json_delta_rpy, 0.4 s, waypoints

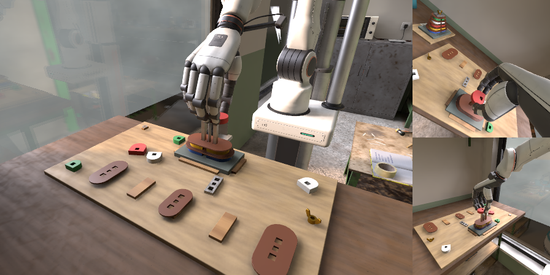R 548 -73 150, 0 -1 -100, 100 1 0, 39, tips 21 39 176, 30 98 178, 5 99 178, -18 94 173, -39 97 155. Base. Camera 1054 184 380, -77 -44 -47, -51 86 1

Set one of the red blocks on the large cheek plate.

{"arm": {"position": {"x": 0.0, "y": 0.6, "z": -19.4}, "rotation": {"roll": 0.1, "pitch": 0.0, "yaw": -0.1}, "grip": 0.18, "thumb": {"thumb_x": 0.4, "thumb_y": 14.0, "thumb_z": -3.1}, "index": {"index_x": -0.7, "index_y": -8.9, "index_z": -1.9}, "middle": {"middle_x": 0.2, "middle_y": -5.2, "middle_z": -1.4}, "little": {"little_x": 0.1, "little_y": 0.6, "little_z": 0.0}}, "base": {"forward": 0.0, "left": -0.1, "turn_left": 0.0}}
